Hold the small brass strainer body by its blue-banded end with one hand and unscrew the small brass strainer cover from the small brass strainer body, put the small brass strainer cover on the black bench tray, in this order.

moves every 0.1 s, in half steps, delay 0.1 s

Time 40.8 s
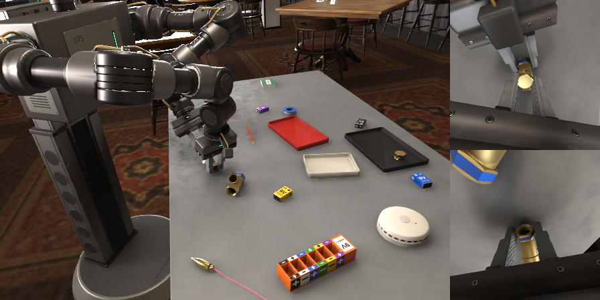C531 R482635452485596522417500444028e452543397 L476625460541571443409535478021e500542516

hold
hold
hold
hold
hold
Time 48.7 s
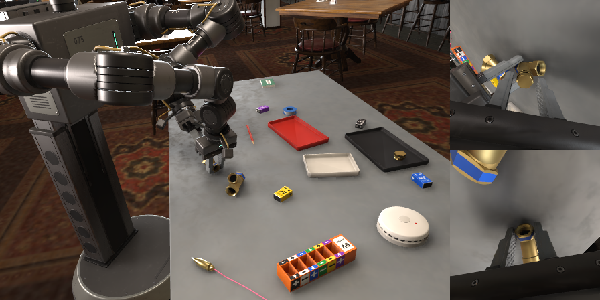C531 R482635452485596522417500444028e452543397 L476624461541571443534546582036e498538513

L500500500550586429500
L498500501550586429500
L500500500550588429500e500490497
L500500500552588431500
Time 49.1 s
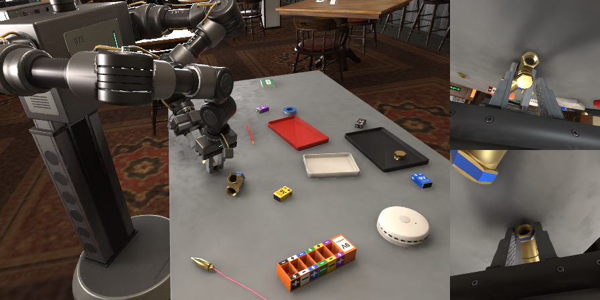C531 R482635452485596522417500444028e452543397 L476625461541571443581500559036e498537512

L500500500550588429500
L499498498550588429500
L500500500549586431500
L500500500550586429500e496490498
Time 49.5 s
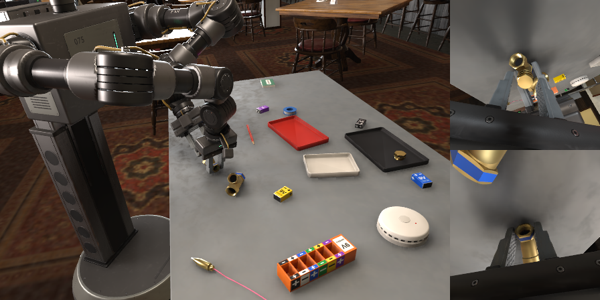C531 R482635452485596522417500444028e452543397 L476625460541571442582444490036e498536512

L500500500544574440500
L500498500531552459500
L498502501516528479500
hold
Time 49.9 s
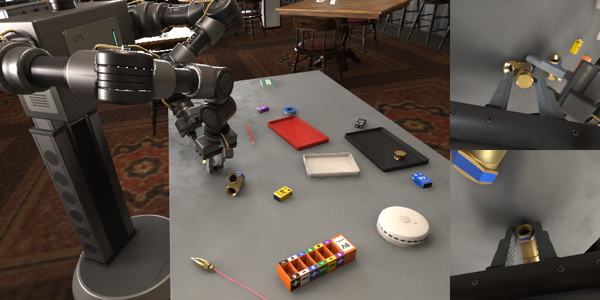C531 R482635452485596522417500444028e452543397 L476625460541571443547430447036e497534512

hold
hold
L500498500500500500464
hold
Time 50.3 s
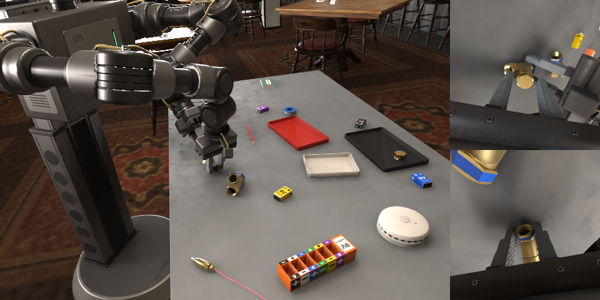C531 R482635452485596522417500444028e452543397 L476625460541571442541429443036e498535512

hold
hold
hold
hold
L498500501489482515500
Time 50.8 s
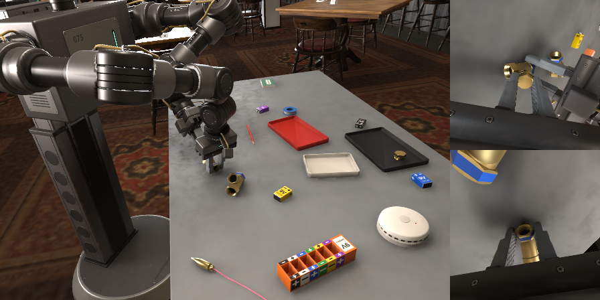C531 R482635452485596522417500444028e452543397 L477624461541571442541429443021e498534512

L498500501471450540500
L498500501456424563500
L500500500450414571500e503504503
L500500500450412571500
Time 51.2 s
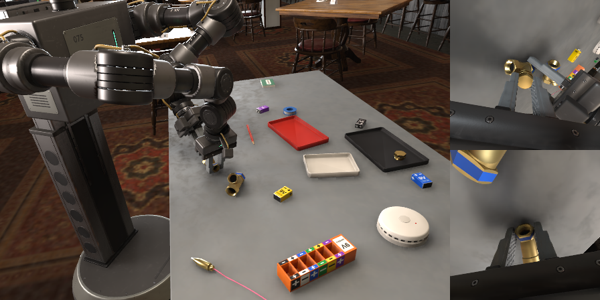C531 R482635452485596522417500444028e452543397 L476625461541571442575438476021e498536513

L500500500448410572500
L500500500448410572500
L500498500448410572500
L500498500448412572500
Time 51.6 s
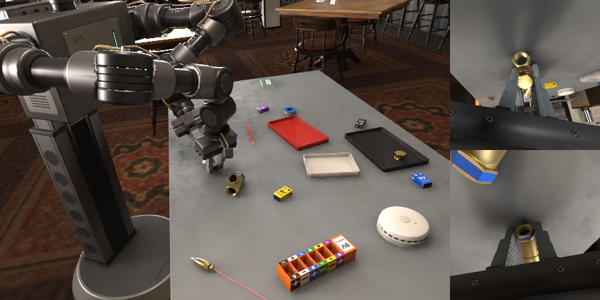C531 R482635452485596522417500444028e452543397 L476625461541571442591476535021e498537513

L500498500450412571500
L500500500448410572500e500504500
L500498500450410571500
L500498500448410572500
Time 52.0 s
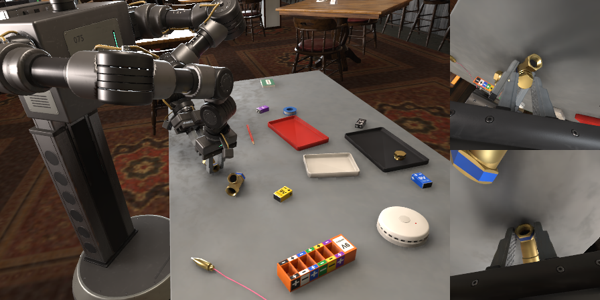C531 R482635452485596522417500444028e452543397 L476624461540571442545540580021e499538515

L500498500450410571500
L501500502448410572500
L501500502448410572500e499498498
L500500500448410572500
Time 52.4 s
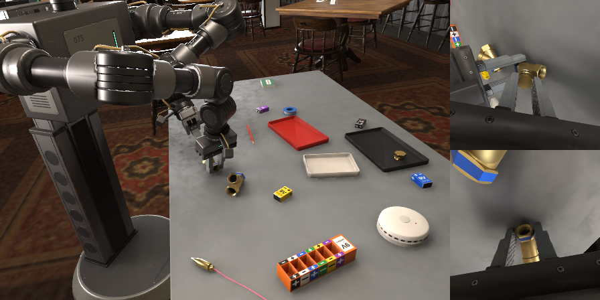C531 R482635452485596522417500444028e452543397 L476624461540571442470570565021e500540516

L498500501450410571500
L498500501450410571500
L500500500450412571500
L501500502459430557500
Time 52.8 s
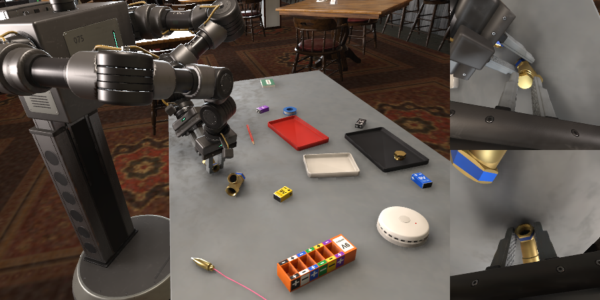C531 R482635452485596522418500443028e452543397 L476624461541571442420558515021e499540514

L501500502476460533500
hold
hold
hold
